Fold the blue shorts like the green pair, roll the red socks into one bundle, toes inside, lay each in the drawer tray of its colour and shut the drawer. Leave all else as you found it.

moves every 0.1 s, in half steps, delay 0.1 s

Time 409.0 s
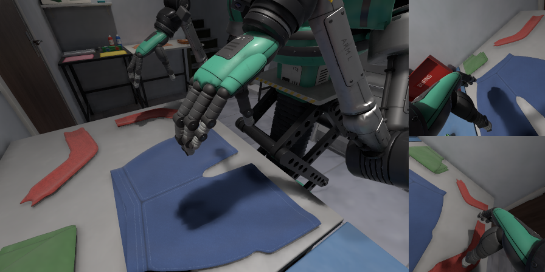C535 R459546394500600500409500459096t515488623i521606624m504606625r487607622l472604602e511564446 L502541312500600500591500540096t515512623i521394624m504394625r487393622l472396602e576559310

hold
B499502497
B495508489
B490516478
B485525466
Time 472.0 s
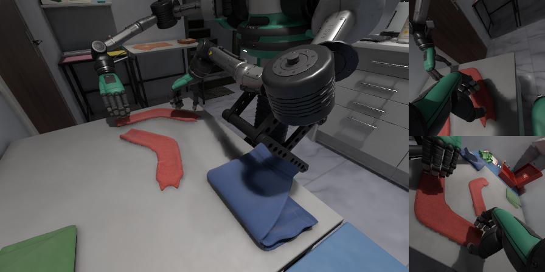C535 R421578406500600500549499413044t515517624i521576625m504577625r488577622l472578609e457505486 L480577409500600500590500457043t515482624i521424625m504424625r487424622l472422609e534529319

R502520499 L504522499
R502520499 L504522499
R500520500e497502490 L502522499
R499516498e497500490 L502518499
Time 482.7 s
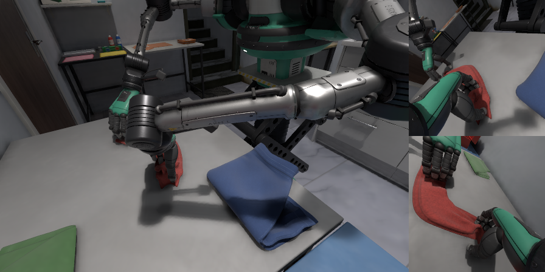C535 R437584378500600499459499409049t515515624i521579626m504579626r487579622l473581609e455496475 L475583333500600501518501402050t515485624i521420626m504421626r488421621l472419609e556518303

hold
Ri501499500 Li500502499
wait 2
Rm500500499 Lm499500500
R501504504m500500499 L501504497500500500500i500499500
R502504506i500501500m500501500 L501506497503500501500m500499500
R505502509 L501506497504500501500
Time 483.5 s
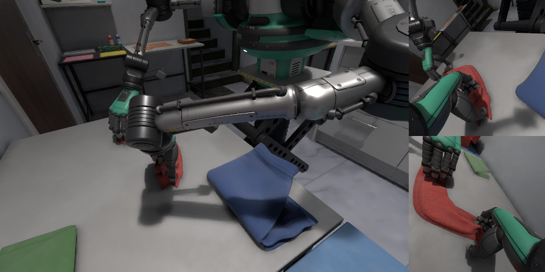C535 R437584379500600500459500409048t515515624i522578626m504578625r487579622l473581609e455496476 L475583333500600501518501402047t515485624i521423625m503423625r488421621l472419609e557519303

R506502513 L501506497506500500500i500499501
R505504515 Lm500499500
R505504515 L500506500502500499500
R506504513i499499500 L500506500
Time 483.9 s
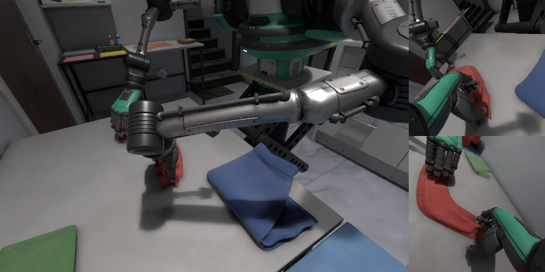C535 R438584381500600500459499409049t515515624i521579626m504579625r487579622l473581609e455496478 L475583333499600504518504402048t515484624i521422626m504422625r488421621l472419609e557519303

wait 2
Rm500499501 Lt500501500m500499501
hold
R498500501 Lt500498500i500503499m500502500r500503500l500503500
R499492503498502501500 L501506502t500496500i500506500m500505500r500505500l500505500
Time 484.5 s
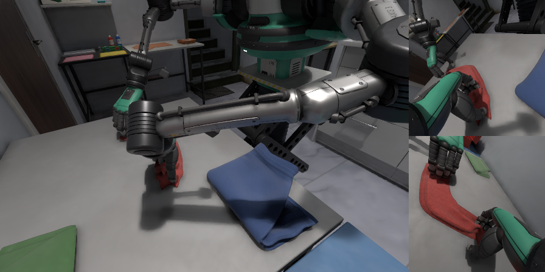C535 R439584382500600500459499409049t515515624i520578625m504578626r487579622l473581609e456496479 L475583333499600504518504402048t515484624i521422626m504422625r488421621l472419609e557519303

R499480504496504501500i501499500 L499506504m500505500l500505500
R502466506492506502500 L500506506t500495500i500505500m500505500r500505500l500505500
R507456508489508506500m500500499 L500506506i500506500m500505500r500505500l500505500
R516458512486514509500i500501500 L500506506t500496500i500506500m500505500r500505500l500505500e497496499
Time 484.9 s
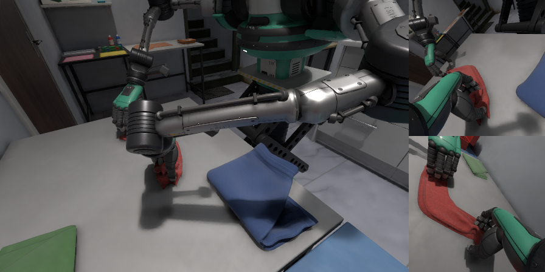C535 R439579383498600496456495410048t515515624i521578626m504578626r487579622l473581609e457495485 L474583334499600504518504402039t515481624i521428626m504428625r488427621l472426609e556519303

R527464512484518509500 L501506508t500496500i500506500m500505500r500505500l500505500
R540470514483520512500m500501500 L500506506t500495500i500506500m500505500r500504500l500505500
R552474517483520512500 L500506506t500495500i500506500m500505500r500505500l500505500
R561478518481520513500e516530535 L500506506t500495500i500506499m500505500r500504500l500505500
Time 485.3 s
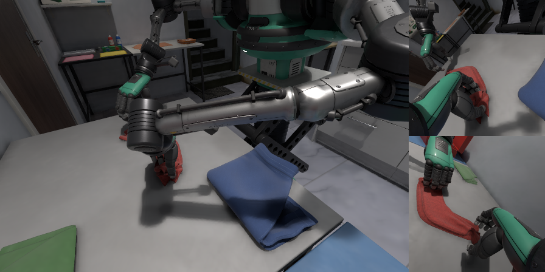C535 R445572385489598485447482417048t515515624i521578626m504578625r487579622l473581609e459501494 L474583335499600505518505402028t515477624i521435626m504434625r488434621l472432609e556519303

R562484518481520513500e512530525 L499506504t500495500i500507499m500505500r500504500l500505500
R562492518483520512500e509532514 L499506504t500495500i500506500m500504500r500504500l500505500
R562500516485520513500 L499506504t500495500m500504500r500504500l500505500
R563502511486520515500 L500506506t500494500i500505500m500504500r500505500l500505500
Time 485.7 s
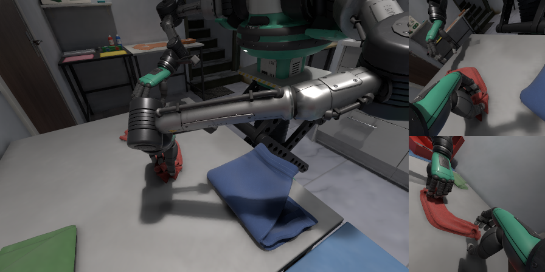C535 R457569389478594475438467429049t515515624i521578626m504578625r487579622l473581609e462508498 L474583337499600505518505402017t515472625i521442626m504440625r488439621l472439609e556519303

R564506509486520515500 L500506506t500494500i500506500m500504501r500505500l500505500
R564510509486520515500 L500506506t500494500i500506500m500504501r500505500l500505500
R565512506486518515500e500560448 L499506504500500500500t500493499i500506499m500504500r500505500l500505500
R560514504488518514500e502558442 Lt500492499i500506498m500505500r500505500l500505500
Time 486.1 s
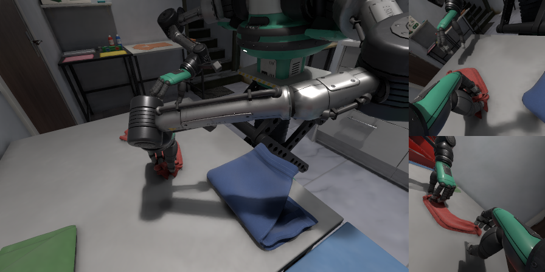C535 R467569390466589470434455441049t515515624i521579626m504579625r487579622l473581609e462516494 L474583338499600505518505402008t515468625i521447626m504445625r488444622l472444609e555519303

R553516502491516511500e507556443 Lt500496499m500505500r500505500l501505500
R540514500493512511500e509546455 Li500501500m500505500r500505500
R530512501496508508500 Lt501489498i500503499m500502499r500504500
R515506499 Lt502476492i499510496m501504497l500501500
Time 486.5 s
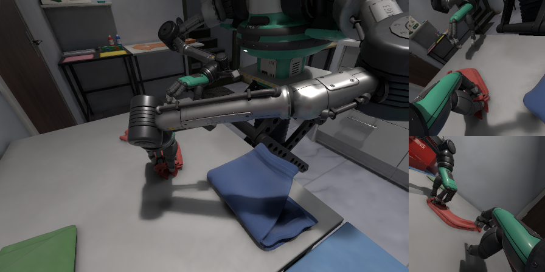C535 R478571391454582467432443453049t515515624i521579626m504579625r487579622l473581609e463528482 L474583338499600505518505402006t515469625i521449626m504449626r488451622l473450609e555519303

R504504499500502500500 Lt504465486i498516493m501508496
R499500498 Lt504463483i498519491m501510495
R500500500
Lt504464483
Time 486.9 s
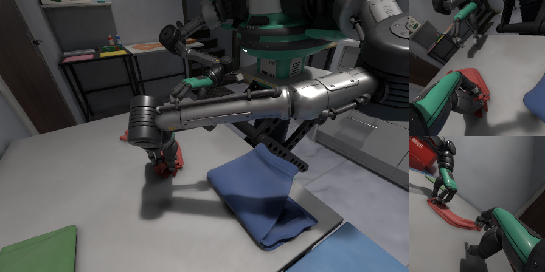C535 R480572391453582468432443454049t515515624i521579626m504579625r487579622l473581609e463529481 L474583338499600505518505402003t514466625i520449626m504448625r487452622l473451609e555519303

hold
Lt505464483
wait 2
L501502502496500499500
L501496504491500499500
L500488506486500496500
L498482507480500496500
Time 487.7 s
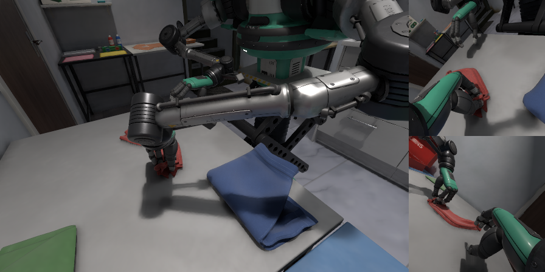C535 R480572391453582468432443454049t515515624i521579626m504579625r487579622l473581609e463529481 L474583338499600502518502402003t514466625i520449626m504448626r487452622l473451609e555518303

L495478512475500495500
L496480514471500495500
L497482516469500495500
L497486516469500495500i499519491
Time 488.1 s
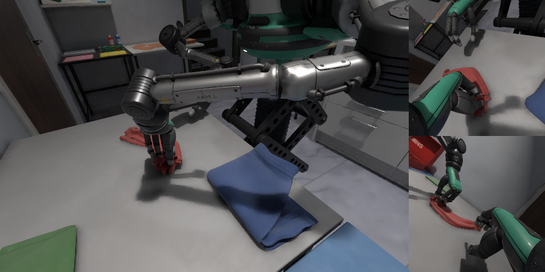C535 R480572391453582468432443454049t515515624i521579626m504579625r487579622l473581609e463529481 L474579339503599486518486403003t514466625i520449626m504448626r487452622l473451609e552515303

L495490518471500495500
L496492520470500493500
L496496520468500493500
L498498520469500495500e457484518
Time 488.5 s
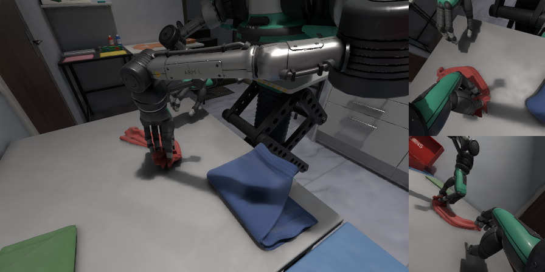C535 R480572391453582468432443454049t515515624i521579626m504579625r487579622l473581609e463529481 L473577342507592463517462409002t515466625i521450626m504448625r488452622l473451609e544511306

L498500520469500495500e458482520
L496500520469500495500
L497502522471500495500
L497506522471500495500
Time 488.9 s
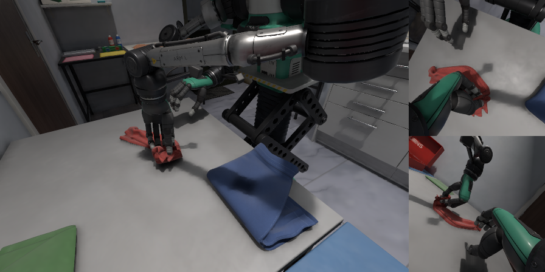C535 R480572391453582468432443454049t515515624i521579626m504579625r487579622l473581609e463529481 L472576345510583446515445418002t515466625i521450626m504448625r488452622l473451609e538508309

L496508520473500494500
L497510518475500495500
L498508513482500497500
L499506511489502497500
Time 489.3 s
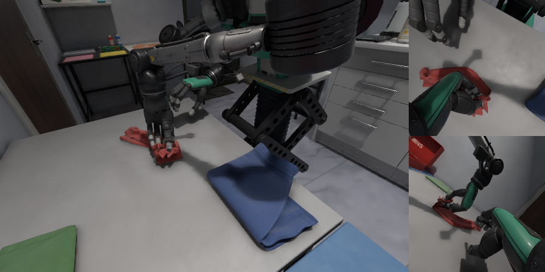C535 R479572391453582468432443454049t515515624i521579626m504579625r487579622l473581609e463529481 L472578348513570429513428432002t515466625i521450626m504448625r488452622l473451609e528508316

L500504506493500498500
L501502502
hold
hold
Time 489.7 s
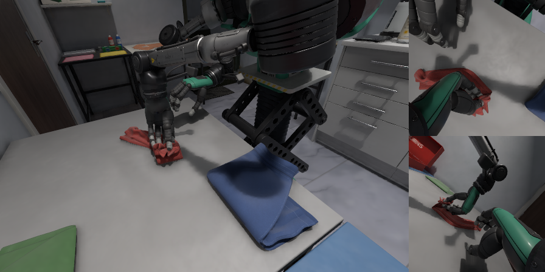C535 R479572391453582468432443454049t515515624i521579626m504579625r487579622l473581609e463529481 L472578349514566426512425435002t515465625i521450626m504448625r488453622l473451609e527508317

hold
hold
L499500503505500503500
L499502504511500503500
L499504504518500503500
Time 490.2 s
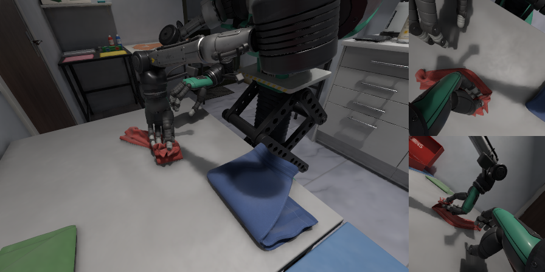C535 R479572391453582468432443454049t515515624i521579626m504579625r487579622l473581609e463529481 L472579350513568428513427433002t515465625i521449626m504448626r488453622l473451609e527508317

L499504504525500505500
L499504504527500506500
L500504500527500506500
L500504500527500506500
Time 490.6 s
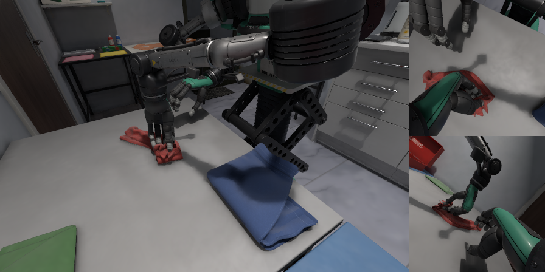C535 R480572391453582468432443454049t515515624i521579626m504579625r487579622l473581609e463529481 L471580351511579440515439422002t515465625i521449626m504448626r488453622l473451609e532510314

L500502500527500504500
L502502499522500503500
L501500497516500503500
L501502497509500501500
